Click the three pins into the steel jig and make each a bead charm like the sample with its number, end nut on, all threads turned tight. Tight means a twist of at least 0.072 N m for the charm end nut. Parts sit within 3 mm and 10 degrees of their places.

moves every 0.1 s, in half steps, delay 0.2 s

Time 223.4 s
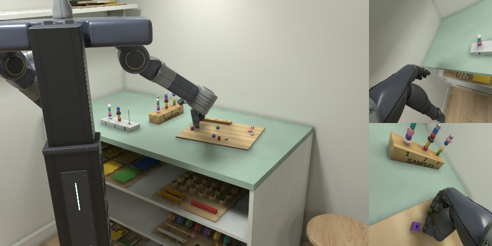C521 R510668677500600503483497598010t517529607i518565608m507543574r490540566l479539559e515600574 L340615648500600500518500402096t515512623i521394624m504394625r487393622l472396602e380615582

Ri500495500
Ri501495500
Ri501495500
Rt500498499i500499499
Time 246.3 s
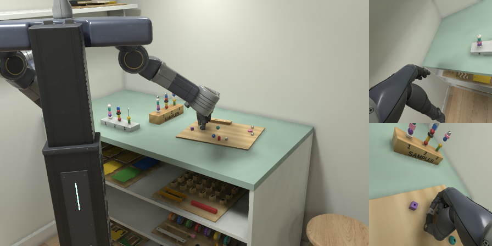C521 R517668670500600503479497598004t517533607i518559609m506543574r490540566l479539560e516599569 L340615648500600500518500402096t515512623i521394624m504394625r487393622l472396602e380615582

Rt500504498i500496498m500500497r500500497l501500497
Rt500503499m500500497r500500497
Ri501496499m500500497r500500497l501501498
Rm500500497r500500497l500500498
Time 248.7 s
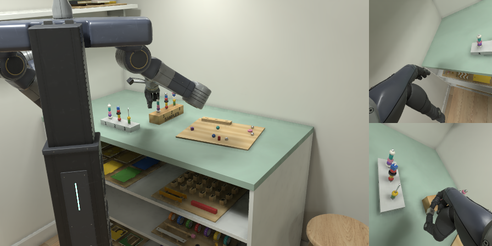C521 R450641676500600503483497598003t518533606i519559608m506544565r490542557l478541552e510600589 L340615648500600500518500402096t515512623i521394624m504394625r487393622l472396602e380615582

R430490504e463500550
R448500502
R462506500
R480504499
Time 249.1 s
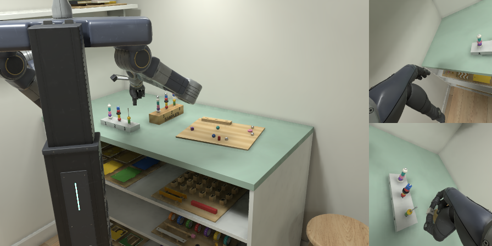C521 R433638677500600503484497599003t518533606i519559608m506544565r490542557l478541552e502600603 L340615648500600500518500402096t515512623i521394624m504394625r487393622l472396602e380615581

R494500499
hold
hold
R493500497
R485502494
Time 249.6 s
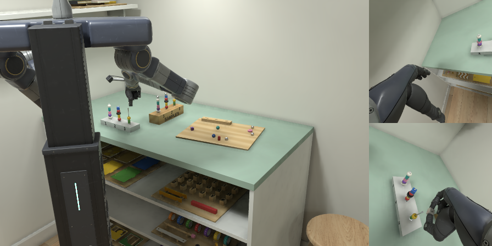C521 R430639678500600503484497599003t518533606i519559608m506544565r490542557l478541552e499600606 L340615648500600500518500402096t515512623i521394624m504394625r487393622l472396602e380615582

R485506494
R487510494
R491510495
R498510498t499502499i500495497r500501500
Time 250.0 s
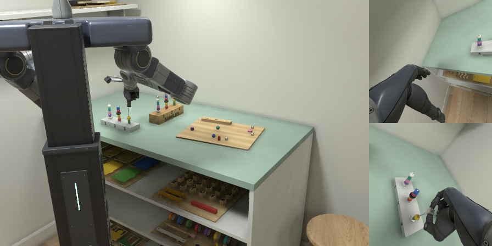C521 R427640677500600503484497599003t518533606i519559608m506544565r490542557l478541552e497601606 L340615648500600500518500402096t515512623i521394624m504394625r487393622l472396602e380615582

R500508498
R500508498
hold
hold
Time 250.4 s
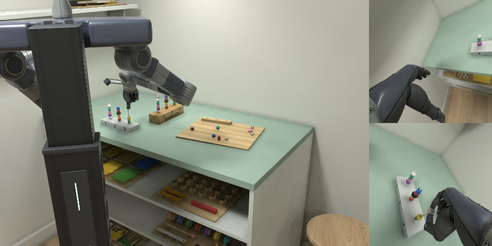C521 R426642677500600503484497599003t517533606i518559608m506544565r490542557l478541552e497602606 L340615648500600500518500402096t515512623i521394624m504394625r487393622l472396602e380615582

hold
R499518496
R499538496e497510492
R500544498e495512491
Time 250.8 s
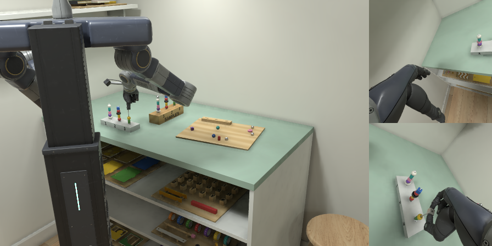C521 R427643677500600503484497599003t517533606i518559608m506544565r490542557l478541552e496603605 L340615648500600500518500402096t515512623i521394624m504394625r487393622l472396602e380615582

R500538498t500501499i501496498e493512491
R500522498t500501500i500499500e495508495
R500506498t500499500i500501500e498502500
Rt500497501i500502500
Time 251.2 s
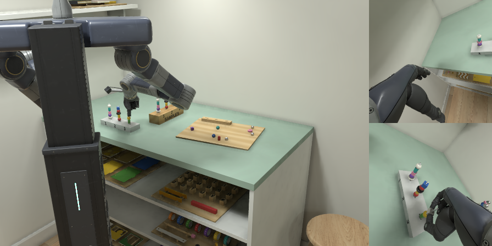C521 R427652677500600503484497599003t517533606i518559608m506544565r490542557l478541552e496605603 L340615648500600500518500402096t515512623i521394624m504394625r487393622l472396602e380615582

Rt500496500i500503500
Rt500496500i500504500
Ri499505500m500499504r500498503l500498502
Rm500500506r500497504l501498503
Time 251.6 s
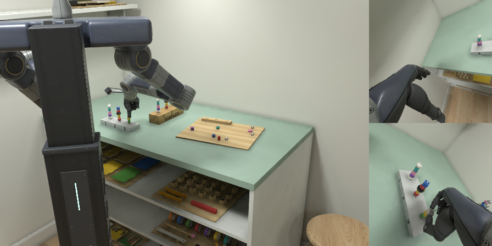C521 R427653677500600503484497599008t517530607i518562608m506544565r490542557l478541552e496606603 L340615648500600500518500402096t515512623i521394624m504394625r487393622l472396602e380615582

Rm500500506l501499506
Rm500500505r500500505
Rm500500504l500500503
Rr500501503l500500502
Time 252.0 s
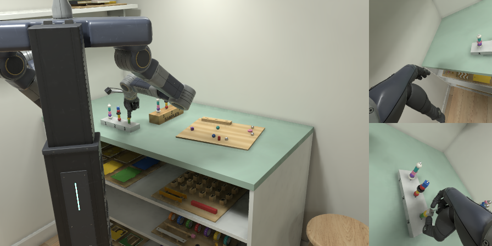C521 R427652677500600503484497599012t517528607i517566608m506544571r490539562l479539557e496606603 L340615648500600500518500402096t515512623i521394624m504394625r487393622l472396602e380615582

Rr500500502
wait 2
R499478496
R499454496t500498500i500502500
R502438498
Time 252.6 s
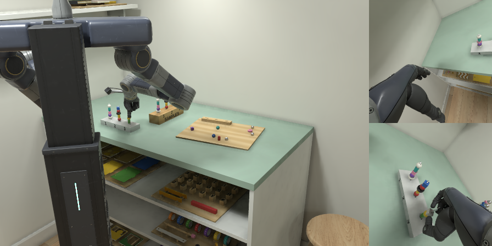C521 R427652677500600503484497599012t517528607i517566608m506544574r490540566l479539560e496606603 L340615648500600500518500402096t515512623i521394624m504394625r487393622l472396602e380615582

R505432495500496500500t500499500e515470518
R517450491500492500500
R532474487500490500500
R556492480500484500500
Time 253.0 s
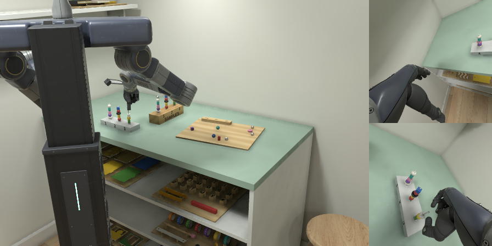C521 R427640676500600503482497598015t517526607i517568608m506544574r490540566l479539560e498601605 L340615648500600500518500402096t515512623i521394624m504394625r487393622l472396602e380615582

R575504473500480500500
R588510469500478500500e559482422
R596514468500474500500e559472419
R598518465500474500500e550470418
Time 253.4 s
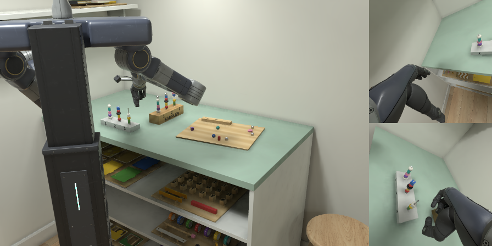C521 R437637673499600504473496596015t517526607i517568608m506544574r490540566l479539560e507599595 L340615648500600500518500402096t515512623i521394624m504394625r487393622l472396602e380615582

R596518466500474500500
R596518466500474500500
R598518467500474500500
R596518466498474500500
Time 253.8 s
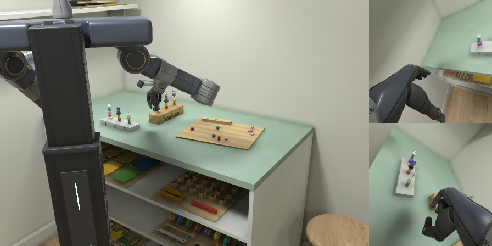C521 R461642665499600504453496588015t517526607i517568608m506544574r490540566l479539560e519593577 L340615648500600500518500402096t515512623i521394624m504394625r487393622l472396602e380615582

R596518466498474500500
R596516466500472500500
R596518466500472498500
R596518466500474498500e501498490
